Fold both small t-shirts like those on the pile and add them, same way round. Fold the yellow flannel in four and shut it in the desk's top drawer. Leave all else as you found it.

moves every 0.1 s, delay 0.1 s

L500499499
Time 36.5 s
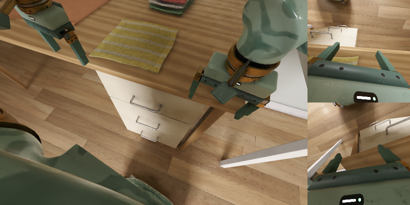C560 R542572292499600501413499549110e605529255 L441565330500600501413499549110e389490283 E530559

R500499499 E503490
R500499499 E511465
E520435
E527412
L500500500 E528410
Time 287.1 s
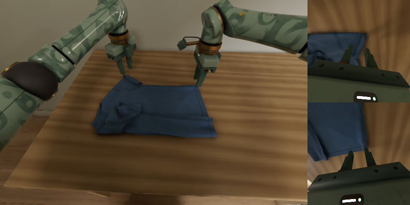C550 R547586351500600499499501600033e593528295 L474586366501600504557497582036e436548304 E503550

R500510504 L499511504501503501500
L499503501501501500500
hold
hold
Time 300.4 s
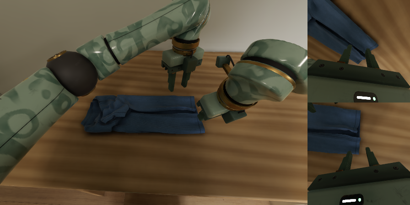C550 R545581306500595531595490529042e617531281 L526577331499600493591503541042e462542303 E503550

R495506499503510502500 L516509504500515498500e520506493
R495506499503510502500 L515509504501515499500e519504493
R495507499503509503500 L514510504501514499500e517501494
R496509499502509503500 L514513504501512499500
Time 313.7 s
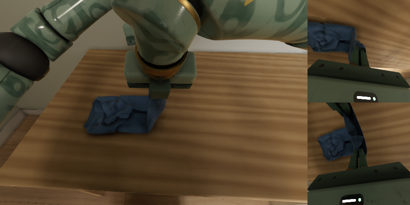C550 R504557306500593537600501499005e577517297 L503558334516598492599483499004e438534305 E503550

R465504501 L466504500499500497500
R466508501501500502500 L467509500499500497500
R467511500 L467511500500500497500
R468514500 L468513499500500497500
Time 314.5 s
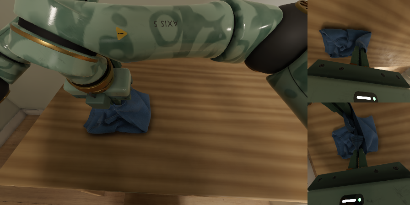C550 R476567306497593537600503499005e551521298 L475568335526596492596473500004e412545298 E503550

R479524500 L479524500500500497500
R481527500 L481526500500501497500e489528486
R482529500e485514497 L483528500500501497500
R485532499501500501500e486514497 L484532500500500497500
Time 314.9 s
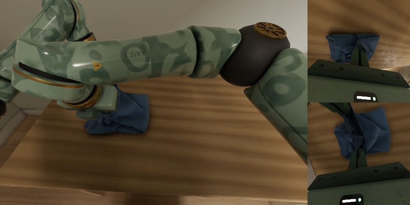C550 R468577307496593537600504499005e542527297 L467577335530595492595469499004e405556292 E503550

R488531499 L487532500500499497500
R492520499500500501500 L493520500
L498506499
hold
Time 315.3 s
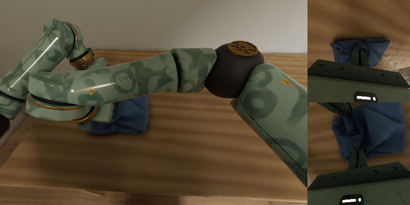C550 R463589307496592538600505499005e537533295 L462590335534594491594466500004e402566287 E503550

hold
hold
hold
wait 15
R497499500500500501521 L497499500500500505522
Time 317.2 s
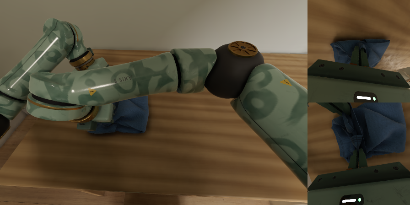C550 R463589307496592538600505499005e537533295 L462590335534594492594466500004e402566287 E503550

R494499500500500502500 L494499500501500509500
R493499500500500503500 L493499500501500511500
R493499500 L493499500501500511500
R495499500 L495499500500500507500
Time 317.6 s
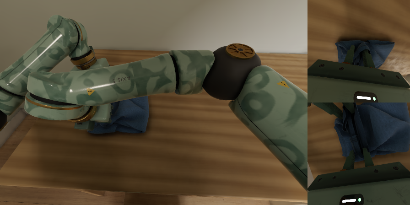C550 R460589307493592538600508499026e537534295 L460590335521597492598479499026e402563288 E503550

R498499499500500501500 L498499499
hold
hold
hold
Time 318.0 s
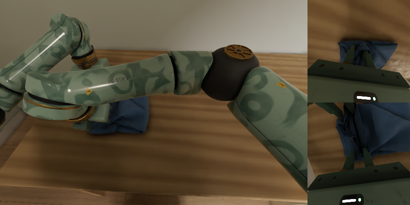C550 R459589307492592538600509499026e536534295 L459589335517598492598483499026e402560289 E503550

hold
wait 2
R495499500501500503500 L494499500500500507500
R490498500501500507500e502501501 L488498500501500514500
R490494500500500507500e503497501 L488494500501500513500
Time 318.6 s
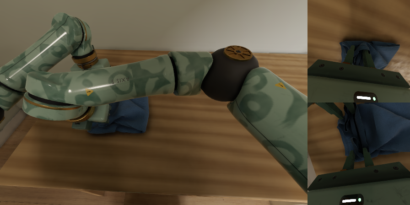C550 R458589307489592538599512499026e536535295 L457589335511599492599489499026e403559290 E503550

R492489500500500505500e501493500 L490489500500500508500
R494479500 L493478500500500504500e495471503
R496472499500500502500 L495471500e493464502
R498479499 L498479500e495475500
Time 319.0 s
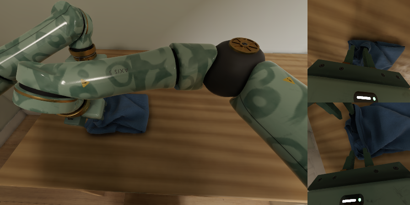C550 R455582307483591538598518499026e536532295 L453583335500600493600500499026e402549292 E503550

R500492499 L499492500
R500499500
hold
hold
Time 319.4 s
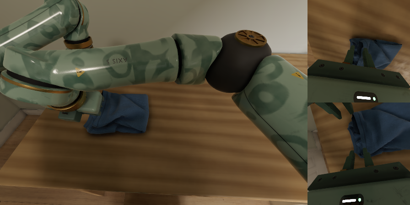C550 R454579307483591538598519499026e536529295 L453579336500600493600500499026e401543292 E503550

hold
R503498499500500500510 L503498499500500500510
R515492498500500499500 L517491499499501501500
R529486497500501498500 L532485499499501503500
R536486498500502498500 L540485500499502504500e531474517
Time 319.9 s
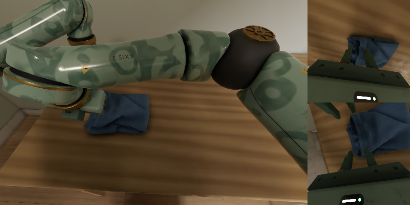C550 R459577307483591538598518499036e539528295 L458577336499600492600501498036e403542294 E503550

R537490498500502498500 L539489500498502504500e534477516
R535496497499501498500 L537494499498501504500
R536500497499501498500 L538500499498501503500
R536506497500501498500 L538506499499500503500
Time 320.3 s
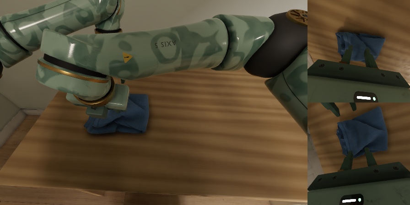C550 R474574306486591538599516496036e552524298 L474573336492599489600508496036e417533301 E503550

R535512497 L537512499499500504500
R535519497 L537519499499500504500
R533522498499500499500 L535521499499500503500
R520515498 L522514498
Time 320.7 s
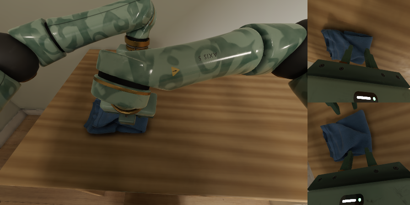C550 R489580305488591538599515496036e565526300 L490580335487598487599513496036e433533305 E503550

R507505498 L507505499
hold
hold
R503511500 L503510499
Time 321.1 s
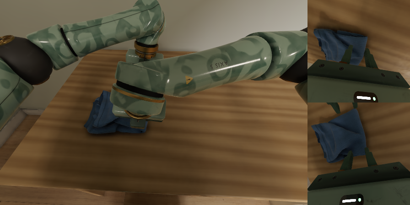C550 R492582305488592538599514496036e570528300 L494582335486598487599513496036e439536306 E503550

R505521499 L505520498
R504524499 L504524499
R502520499 L503521499
R501517498 L501518499
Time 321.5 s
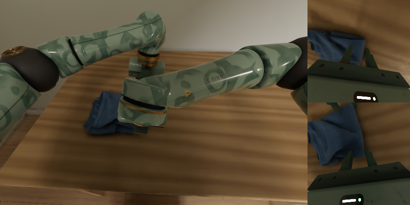C550 R494591305488592538599514496036e571533300 L495590335486598487599513496036e440541305 E503550

R500515498 L500516499
R499513499 L499514499
R498510500 L498511500
R498505500 L499506499
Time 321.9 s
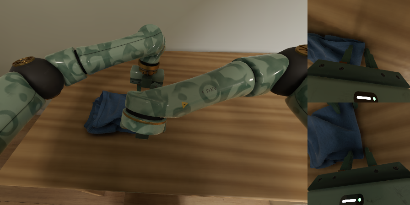C550 R494597305488592538599514496036e571537300 L495597335486598487599514496036e440546305 E503550

R499502499
hold
R500502500500500499500
hold
hold
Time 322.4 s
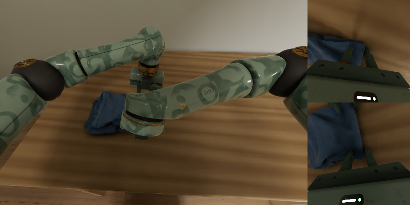C550 R493597305488592538599514496036e570538301 L495598335486598487599514496036e440547305 E503550

R500502500500500500491 L499501500500500500491
hold
R501502499499500499491 L500500499500500500491
hold
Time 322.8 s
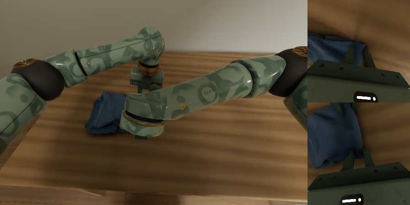C550 R493597305488591539599515496027e570538301 L495598335486598487599514496027e440547305 E503550

R502503500499500499491 L500502500500500500491
L500501500
R501503500500501499495 L500502500499500500495
hold
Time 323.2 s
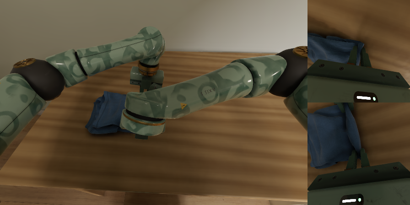C550 R493597305488592538599515496013e570538301 L495598335486598487599514496012e440547305 E503550

R501504500500500499496 L500502500500500500497
hold
R501504500499500499500 L500502500500500500497
hold
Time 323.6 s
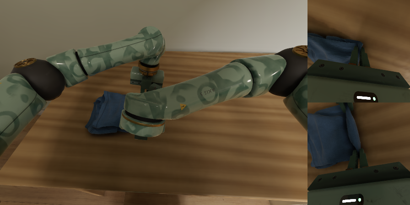C550 R493597305488591539599515496007e570537301 L495598335486598487599514495007e440547305 E503550

R502504500499500499497
hold
hold
R499495501 L497493500
R496486501 L494483500
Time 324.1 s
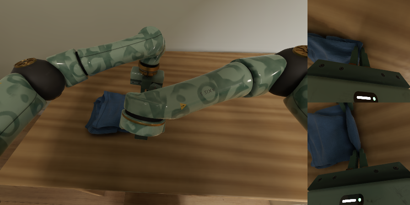C550 R493597305488592538599515496006e570537301 L495597335486598486599514495007e440547305 E503550

R494480501500500499497 L493477500
R494476500 L494475499
R495475499500500500500 L495474499
R495474499 L496473500
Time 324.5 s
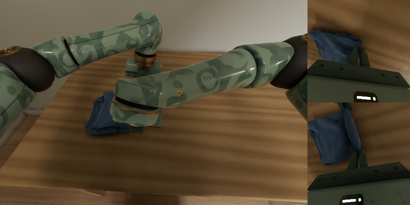C550 R491588305489592538599514496006e568532301 L492588335486598487599514495007e438541305 E503550

R496473500 L496472500500499500500
R497471500 L496471500
R497469500500499500500 L496469500
R497469500 L496468500
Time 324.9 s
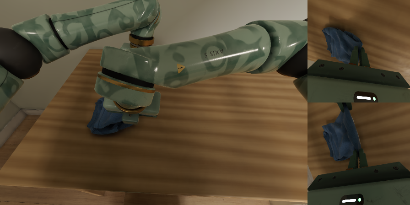C550 R489578305489592538599514496006e567525300 L491577335486598487599514496007e436531305 E503550

R497467501 L497467500500499500500
R498467501500499500500 L497467500
R499466501500497498500 L498467501500497497500
R501465501501495495500 L498465502500495494500e496475494
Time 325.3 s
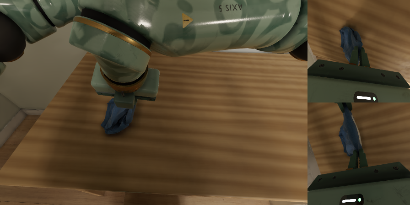C550 R488562306489592537599513498006e566516298 L489562336487598487599513497007e436521304 E503550

R504464502501493492500 L498463503500493492500
R507463504501491490500 L499462504501491490500
R510466506500491489500 L500467505501490489500
R511472506501491489500 L499472505501490489500e490502499
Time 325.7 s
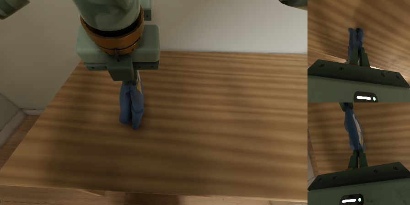C550 R490547307496592538600501509006e565504293 L489546337501599487600500509007e433512301 E503550

R511480506501489490500 L499480504501489490500e490510502
R511488506501488492500 L499488503501488493500
R511492507502487494500 L499492503501487494500
R512492508502486494500 L500492503501487494500
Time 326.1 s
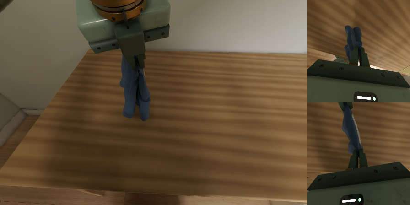C550 R495539310502592539596487525006e566495289 L488539339516598490596487525006e429513300 E503550

R512494508502486494500 L499494502501487494500
R512495508502486494500 L499495502502486494500
R513495508502487494500 L499495503502486494500
R513495508501487494500 L500495502501487494500
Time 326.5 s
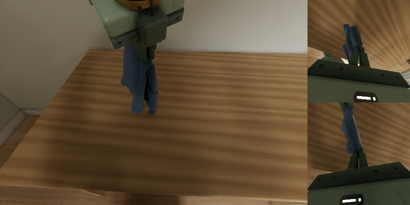C550 R500537314501591542587478544006e571493287 L488536341526597496587478543006e424514299 E503550

R513496509501486494500 L500496501501487494500
R513496510502486494500 L499496502501486494500
R512496509502486495500 L499497501501486494500
R512497509502487495500 L500497500502486494500
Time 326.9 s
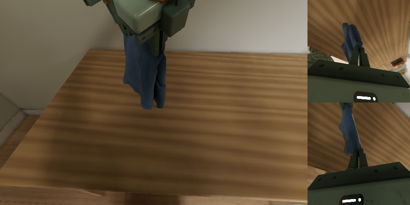C550 R505535318501590544576471558006e577492285 L487535342533594503577471557006e419515298 E503550

R512498509503487495500 L501497500503487494500
R511497509504487495500 L501496500504487495500
R511496509505487496500 L501497499505487496500
R511497509506487496500 L502497498506487496500
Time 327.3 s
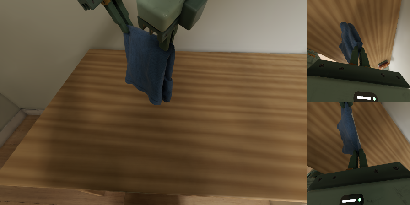C550 R511534323498587549559462571006e583492284 L488534342540590516559461571006e413517296 E503550

R511498509506487496500 L503497498506487496500
R511498510506487496500 L503497498506487496497
R511497510506487496500 L504498498506487497500
R511497510506487496500 L505498498506487497500
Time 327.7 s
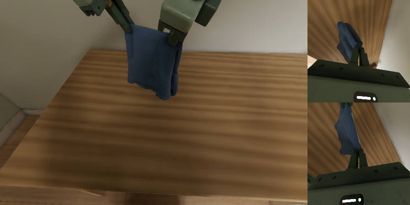C550 R515533327493583555545453576006e590494283 L489533342540586530544453576006e409517294 E503550

R511497510506487496500 L505498498506487496500
R511498510506487496500 L505498497505487496500
R510498510506487496500 L506498497505487496500
R510499511506487497500 L507498497506487497500
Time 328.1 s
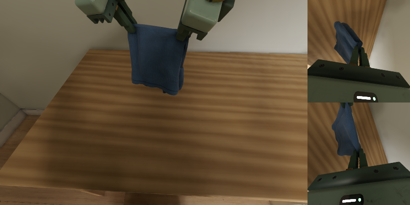C550 R520532332486578561524443579006e598497281 L491532341537580547524443579006e407516293 E503550

R510499511506487497500 L507499496506487497500
R510499510505487496500 L507500496505488496500
R506499506503492497500 L504499497504493497500
hold
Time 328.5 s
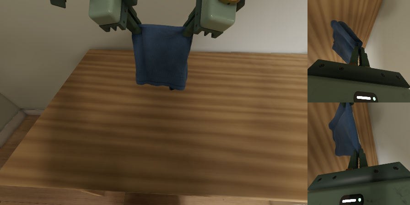C550 R524532337478574563506436577006e604501280 L494532340532574559507436577006e408513293 E503550

R499499499501500500500 L499499500500499500500
hold
L500499499
hold
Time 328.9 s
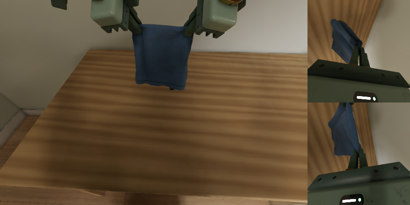C550 R524532337477573564506436576006e605501279 L494532340531574560506436576006e409512293 E503550

R500499500
hold
hold
hold
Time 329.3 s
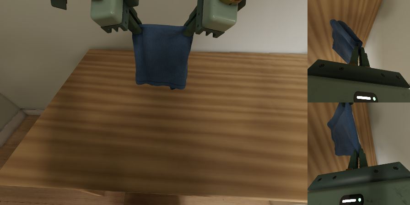C550 R524532337477574564506436576006e605501279 L494532340531574560506436576006e409512293 E503550

hold
hold
hold
hold
hold
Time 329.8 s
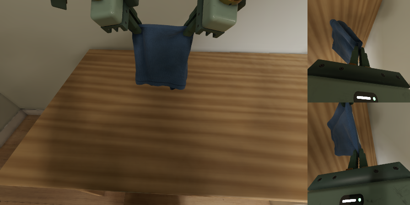C550 R524532337477574564506436576006e605501279 L494532340531574560506436576006e409512293 E503550

hold
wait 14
B500497500
B500492500
B500487500
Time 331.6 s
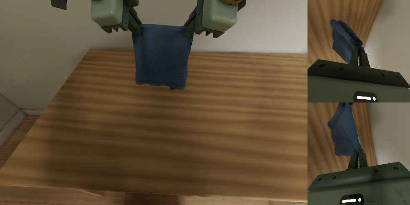C550 R524532337477574564506436576006e606501279 L494532340531574560506436576006e409512293 E503550

B500482500
B500477500
B500472500
B501467500
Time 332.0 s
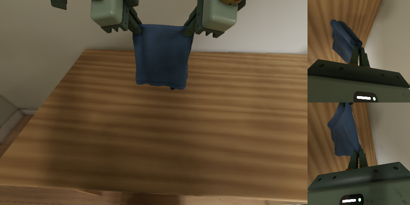C550 R524532337478574564506436576006e606501279 L494532340531574560506436576006e409512293 E503550

B501462500
B500458500
B500454500
B501450500
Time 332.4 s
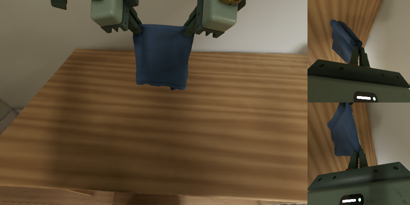C550 R524532337478574564506436576006e605501279 L494532340531574560506436576006e409512293 E503550

B501446500
B500443499
B500440499
B501437500
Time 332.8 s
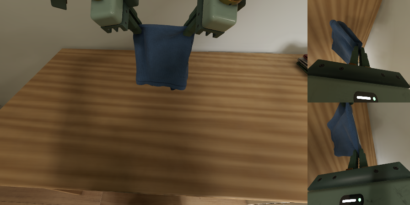C550 R524532337478574564506436576006e605501279 L494532340531574560506436576006e409512293 E503550

B501435500
B500433500
B500431500
B501429500
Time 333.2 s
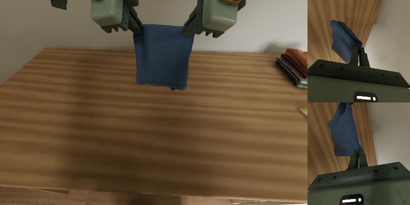C550 R524532337478574564506436576006e605501279 L494532340531574560506436576006e409512293 E503550

B501428500
B501429500
B501428500
B500429499
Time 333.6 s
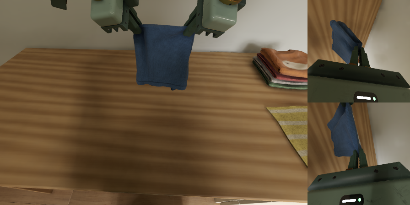C550 R524532337477574564506436576006e605501279 L494532340531574560506436576006e409512293 E503550

B500429500
B501430500
B501431500
B501433500
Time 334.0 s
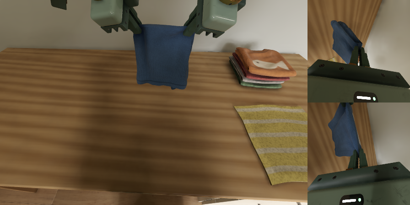C550 R524532337477573564506436576006e605501280 L494532340531574560506436576006e409512293 E503550

B500435500
B500438499
B501441499
B501443500
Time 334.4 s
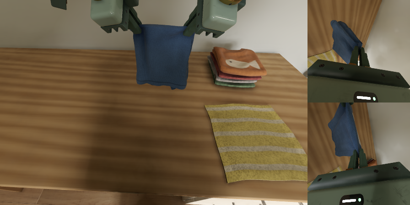C550 R524532337477574564506436576006e605501279 L494532340531574560506436576006e409512293 E503550

B500448500
B500451500
B501455500
B501459500
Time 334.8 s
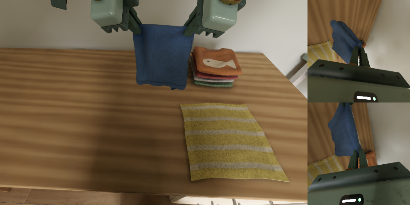C550 R524532337477573564506436576006e605501279 L494532340531574560506436576006e409512293 E503550

B500464500
B500468500
B500473500
B500478500
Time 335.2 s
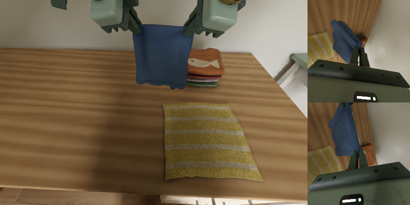C550 R524532337477574564506436576006e605501279 L494532340531574560506436576006e409512293 E503550

B500483500
B500488500
B500494500
hold
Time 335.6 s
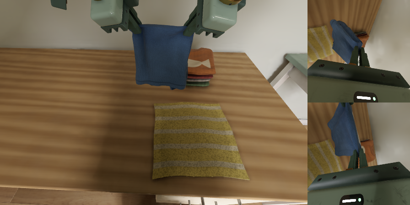C550 R524532337477573564506436576006e605501279 L494532340531574560506436576006e409512293 E503550

hold
hold
hold
hold
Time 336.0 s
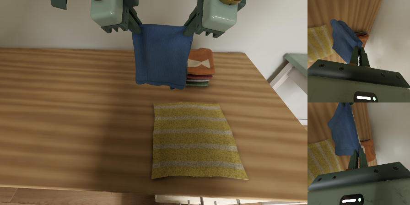C550 R524532337478574564506436576006e605501279 L494532340531574560506436576006e409512293 E503550

hold
hold
R500498499 L500498499
Re500502500 Le500501501
L500498499
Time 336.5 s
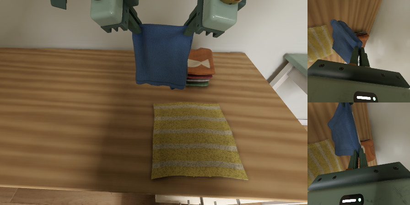C550 R524531337477573564506436576006e605501279 L494531339531574560506436576006e409512293 E503550

Re500507502 Le501505503
Re499509503 Le502507504
Re499512504 Le502509505
Re499509503 Le502507504
